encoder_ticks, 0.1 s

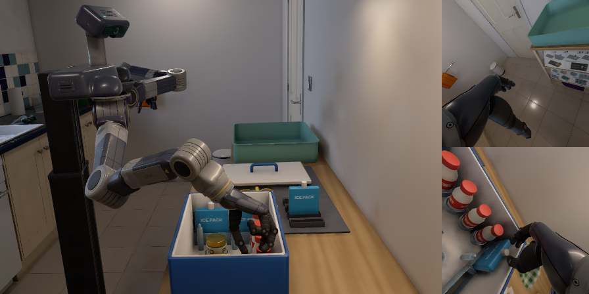R joints 86 65 -44 58 62 -73 -55, 408 -707 175, 4 -28 -96, 100 6 2, 26, tips 15 26 124, 24 67 125, 6 67 125, -10 41 64, -22 40 58. L joints 42 98 80 99 -62 -101 -90, 162 627 274, 0 0 -100, -71 -71 0, 96, tips 15 12 123, 21 -106 124, 4 -106 125, -13 -107 122, -28 -104 102. Torso joints 641. Base. Camera 236 -1447 612, 14 95 -27, 99 -16 -4
3024,2787,1548,2713,2757,1213,1418,26,15,26,124,24,67,125,6,67,125,-10,41,64,-22,40,58,2520,3163,2957,3178,1341,895,1019,96,15,12,123,21,-106,124,4,-106,125,-13,-107,122,-28,-104,102,641,0,0,2048

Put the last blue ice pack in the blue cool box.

3020,2816,1544,2745,2762,1183,1467,28,15,25,125,24,68,125,6,68,125,-10,41,65,-22,40,58,2520,3164,2956,3178,1339,894,1020,96,15,12,123,21,-106,124,4,-106,125,-13,-107,122,-28,-104,102,639,0,0,2048
